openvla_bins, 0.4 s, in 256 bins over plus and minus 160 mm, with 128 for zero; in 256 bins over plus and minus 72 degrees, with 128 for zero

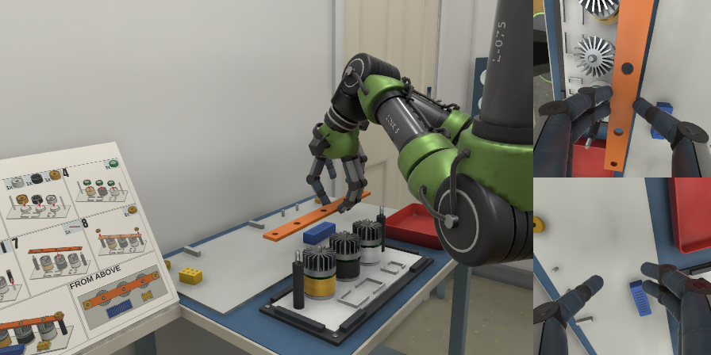R 183 -7 1057, 6 97 23, 61 14 -78, 43, tips 0 -31 145, 12 29 146, -12 30 146. L 131 48 827, 4 98 19, -77 -9 63, 22, tips 0 20 144, 12 -19 146, -12 -19 146. Base. Camera 375, -4 -97 -24

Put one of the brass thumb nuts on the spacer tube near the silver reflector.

114 139 200 128 139 132 88 128 128 128 128 128 128 128 128 128 146 131 111 127 127 129 15 128 128 128 128 128 128 128 128 128 128 128 128
